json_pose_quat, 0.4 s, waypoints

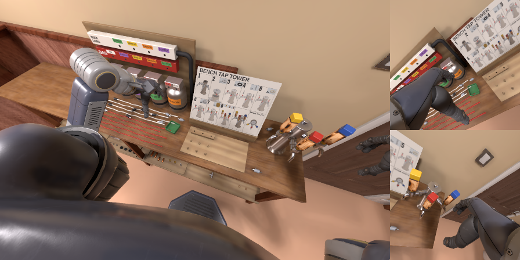R 381 -394 1145, 1 0 -100, 96 -27 1, 71, tips 15 4 125, 24 90 126, 6 89 126, -10 41 66, -21 39 60. L 382 295 1131, 0 0 -100, -100 0 0, 96, tips 15 12 123, 21 -106 124, 4 -106 125, -13 -107 122, -28 -104 102. Base. Camera 97 23 1507, 50 18 -85, 33 -94 0
{"right": {"position": [0.381, -0.394, 1.145], "rotation": [0.002, 0.797, 0.604, 0.002], "gripper": 0.071, "thumb": [0.015, 0.004, 0.125], "index": [0.024, 0.090, 0.126], "middle": [0.006, 0.089, 0.126], "ring": [-0.010, 0.041, 0.066], "little": [-0.021, 0.039, 0.060]}, "left": {"position": [0.382, 0.295, 1.131], "rotation": [0.001, 0.707, -0.707, -0.001], "gripper": 0.096, "thumb": [0.015, 0.012, 0.123], "index": [0.021, -0.106, 0.124], "middle": [0.004, -0.106, 0.125], "ring": [-0.013, -0.107, 0.122], "little": [-0.028, -0.104, 0.102]}, "base": [0.000, 0.000, 0.000]}

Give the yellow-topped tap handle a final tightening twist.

{"done": true}
